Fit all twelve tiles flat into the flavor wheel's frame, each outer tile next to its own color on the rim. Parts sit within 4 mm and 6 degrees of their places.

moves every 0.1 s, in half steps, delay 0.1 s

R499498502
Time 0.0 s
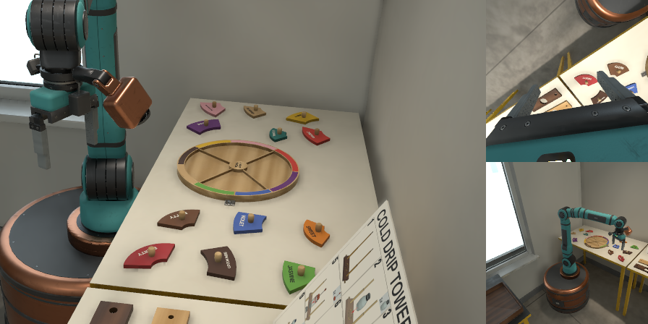C527 R427618480500600500547500588110

B495498500
B483493500
B469487500
B460483500
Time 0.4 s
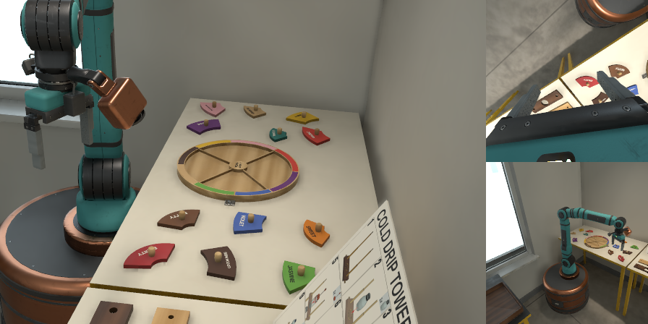C527 R423618480500600500547500588110

R497496503 B462484500
B473488500
B488495500
hold
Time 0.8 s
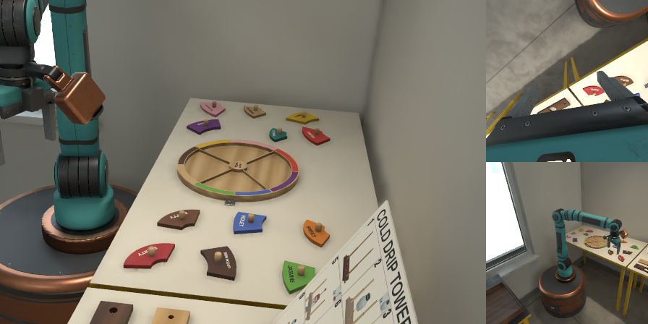C527 R407618482500600500547500588110

hold
hold
hold
hold
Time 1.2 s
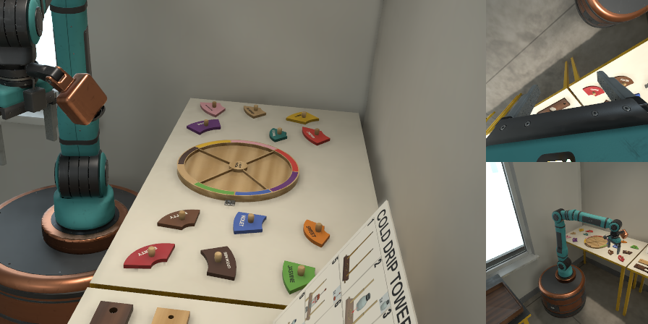C527 R408618482500600500547500588110

hold
R499498502500500500494
R506502502499496498500
R515506500497492495494
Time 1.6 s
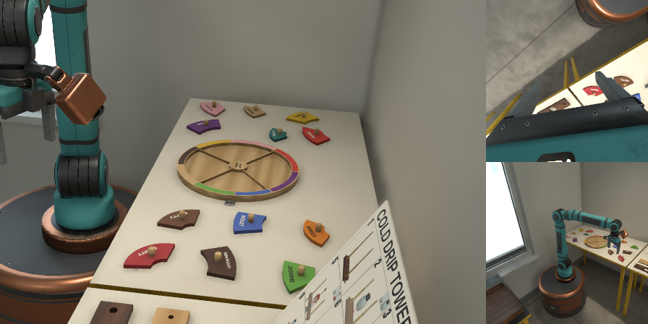C527 R408618482500600500547500588104

R525512499494486490500
R536520498494480486495
R547528497491472481500
R557534495490468476494
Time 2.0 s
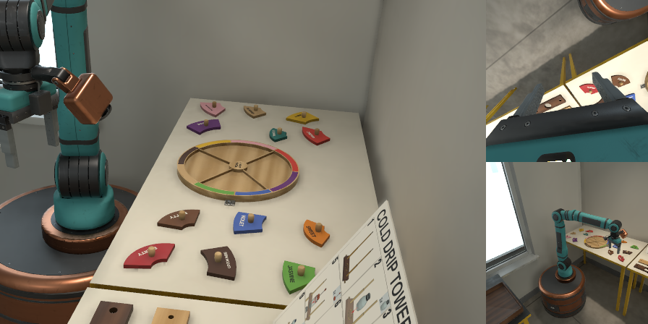C527 R412621481505600498539500592093

R564536495491464473500
R568538494492462471494
R569540492494462469500
R569540492494460469494
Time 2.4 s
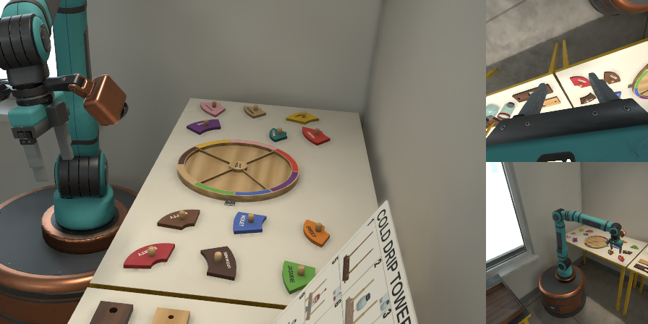C527 R422627480520598496521500598081

R568540494497460468500
R569540492499460468494
R569540492500462469500
R569540492502462469494
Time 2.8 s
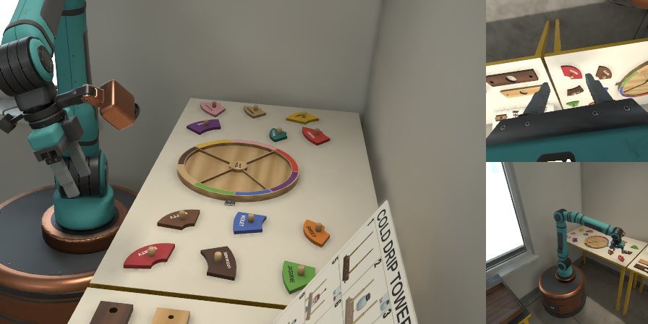C527 R434634478538592502496500600069

R570542495504460470500
R570546495504460470495
R570550495506462471500
R568554496508464471494
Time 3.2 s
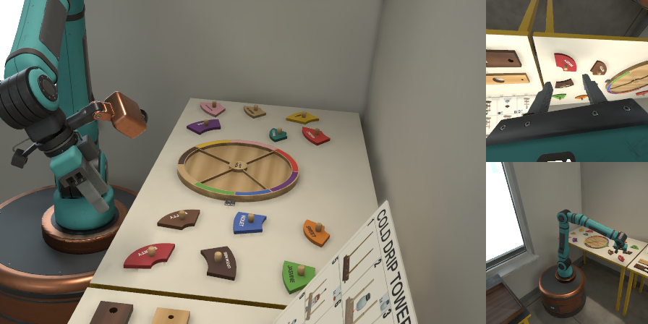C527 R444641477550586512477500597058

R565558498510468474500
R562560501508470477494
R553558504507478483500
R544554506505484489494
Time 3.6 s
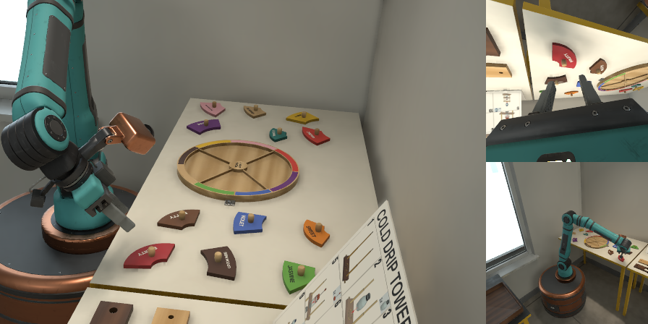C527 R454650476558578525460500592046

R529544508502490492500
R519534507501496496494
R510522507501498498500
R507512504
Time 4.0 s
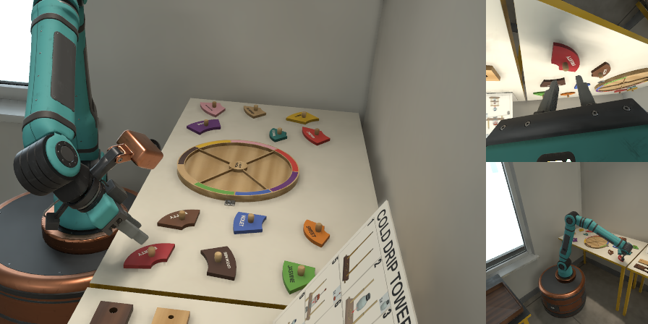C527 R459658477559575530455500589034

R503506503
hold
hold
hold
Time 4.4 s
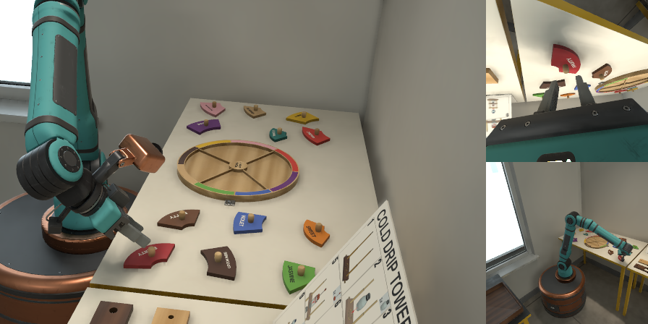C527 R460659477559575530455500589034

hold
hold
R499494504
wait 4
R507506506
R512518510
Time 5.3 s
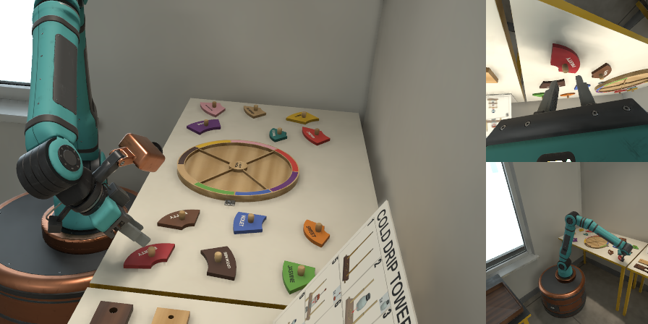C527 R460659477559575530455500589034

R519528514
R521534514
R521532514
R518528511
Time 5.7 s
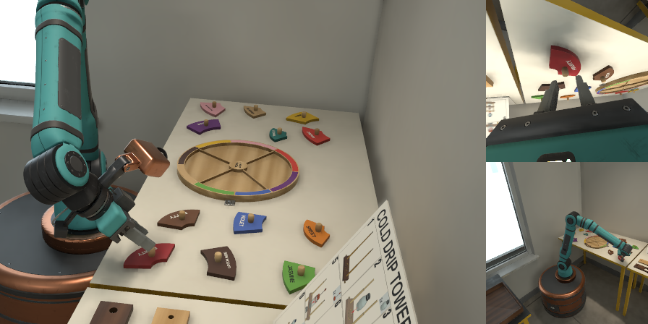C527 R462663479559575530455500589034

R514520510
R508514508
R505506505498500499500
hold
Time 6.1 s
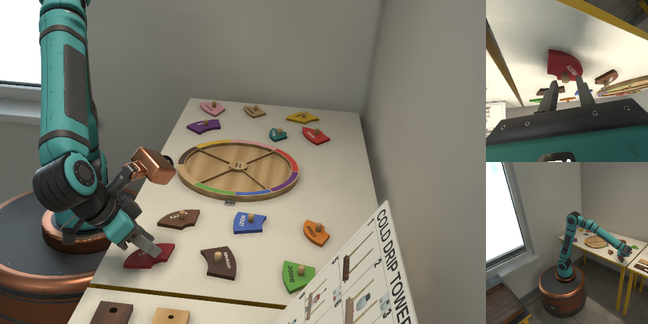C527 R465667480559575530455500589034

hold
R499498502500500500466
hold
hold
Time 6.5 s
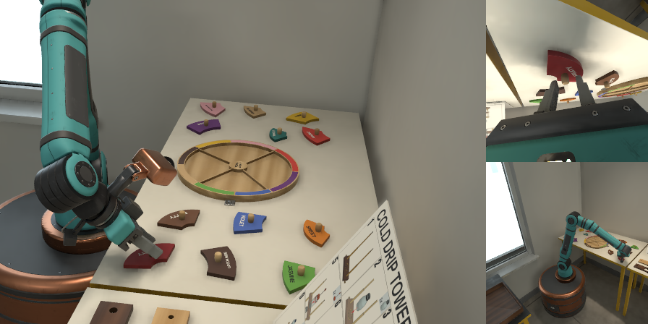C527 R465668480559575530455500589017

hold
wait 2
R499484502
R501468504500502500500
R505444512500506500500
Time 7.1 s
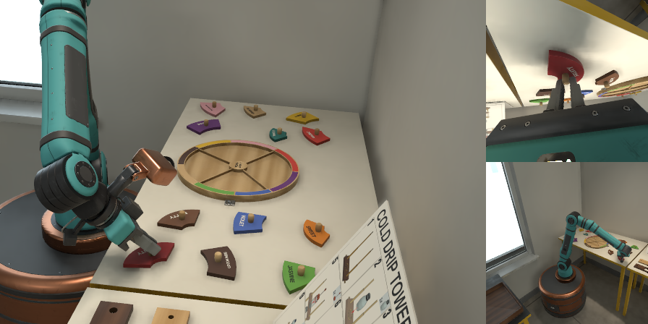C527 R465667480559575530455500589013

R511430522498514499500
R520428539498526499500
R528438554498538499500
R535456566501546498500
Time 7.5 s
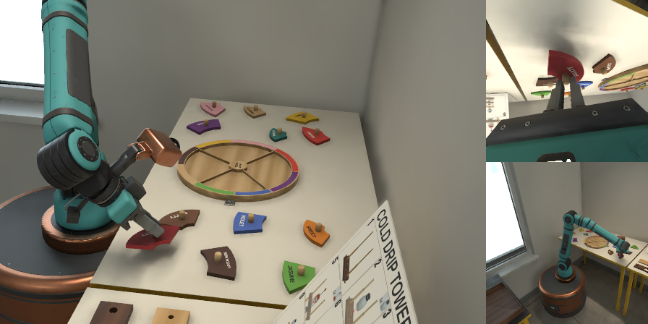C527 R468656485562575522466500594013

R540472572501550498500
R540486573501552498500
R540492573498554499500
R540496573498554499500
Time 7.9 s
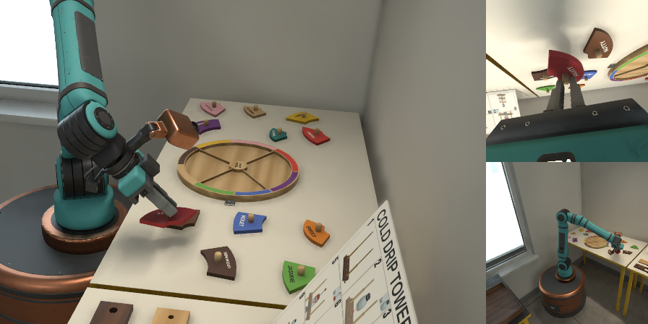C527 R474653495566575507489500599013

R539496575498554499500
R539498575500554500500
R539496575501552498500
R539496575499552498500
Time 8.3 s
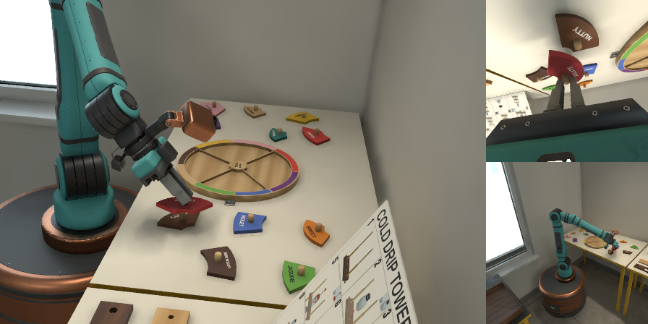C527 R480653506565575487519500598013

R537496575498552499500
R536496570498550499500
R535496568500548500500
R533498561501544498500
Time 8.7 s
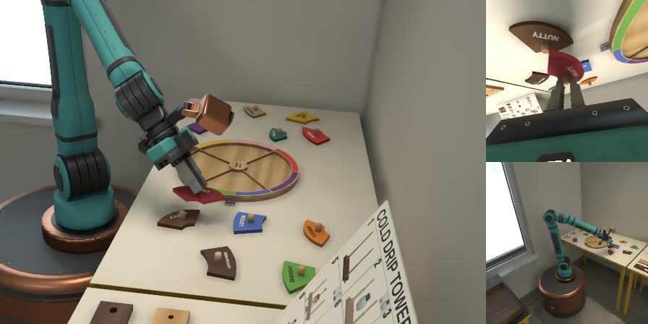C527 R486653517558575469546501589013

R530496556501540498500
R527496553499538498500
R525496551499536498500
R526496549501536498500
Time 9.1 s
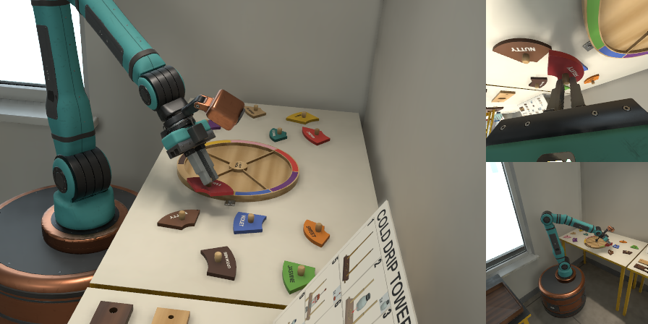C527 R491653526550575457564501577013

R526496549501536498500
R527496553500538500500
R528496556500540500500
R531496561498544499500
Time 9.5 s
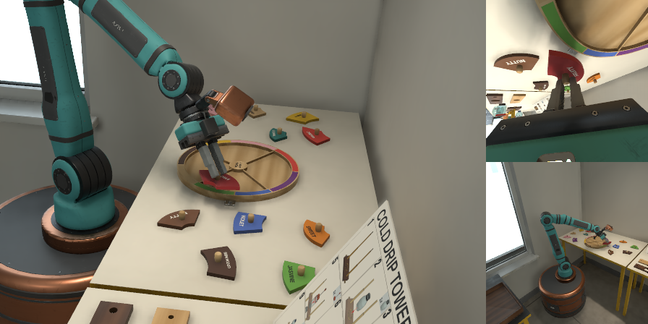C527 R495653534541575449578500563013

R533496566499548498500
R536494570499552498500
R538494573499554498500
R538496573500554500500
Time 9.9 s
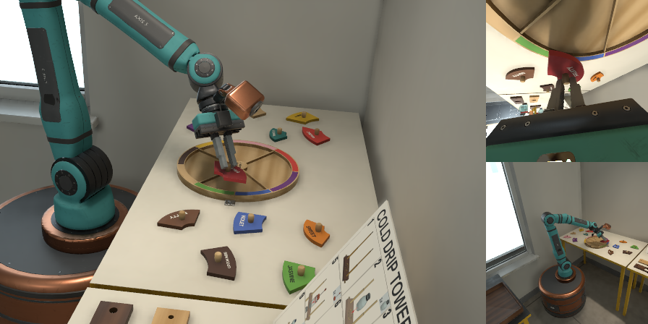C527 R501653544527575440591500541013

R537498575500554500500
R537498575500554500500
R537498577500554500500
R537500577500554500500
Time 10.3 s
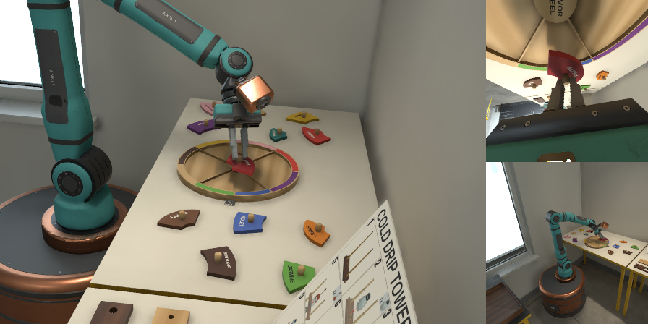C527 R507653556508575434599500513013

R535504574502554501500
R534508572502550501500
R530514564502546501500
R526522555502540501500
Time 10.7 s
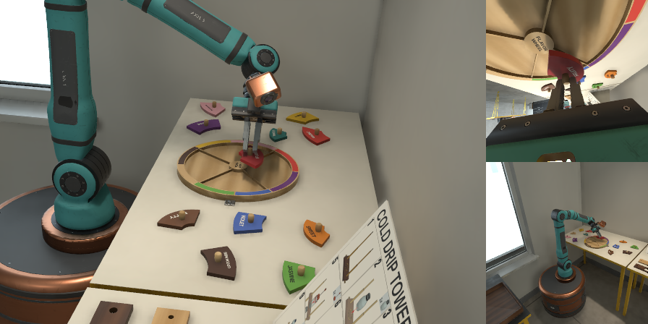C527 R513653568490575434599500485013

R519532543501532502500
R512538530501522502500
R505536518
R502528509
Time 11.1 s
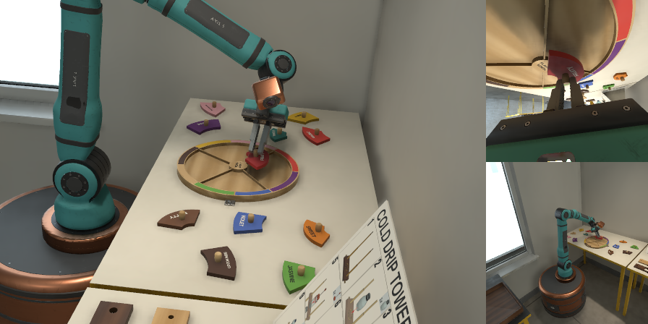C527 R516659574478575437595501468013

R499518502
hold
hold
hold
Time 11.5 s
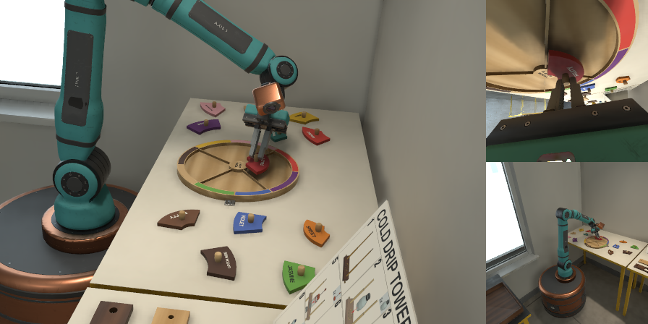C527 R516662575478575438594501467013

hold
hold
hold
R496498499
R497498497
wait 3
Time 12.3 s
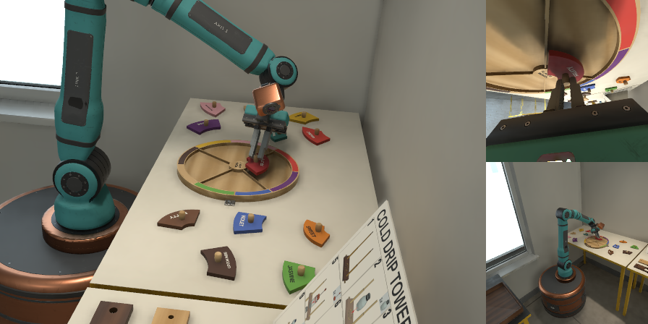C527 R516662575478575438594501467013

R499502498
R499504498
R499510498
R498512499
R494512498
